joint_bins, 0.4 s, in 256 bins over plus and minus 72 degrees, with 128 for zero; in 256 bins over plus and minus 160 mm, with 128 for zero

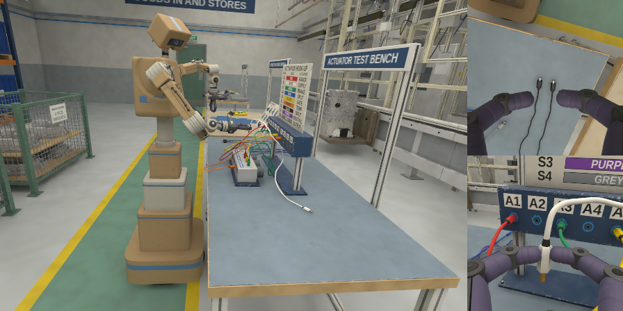R joints 42 27 -100 100 71 -34 119, 514 -125 238, 98 21 -4, 21 -98 2, 7, tips 0 -12 129, 0 12 131. L joints 114 61 -111 127 -83 9 82, 302 361 240, 0 -1 -100, -29 96 -1, 22, tips 0 19 130, 0 -19 131. Torso joints 597. Base. Camera 259 -1589 550, 11 94 -32, 99 -9 5

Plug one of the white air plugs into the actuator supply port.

103 116 139 89 125 161 141 0 128 128 128 128 130 129 128 128 128 127 128 128 128 44 128 128 128 128 128 128 128 128 128 128
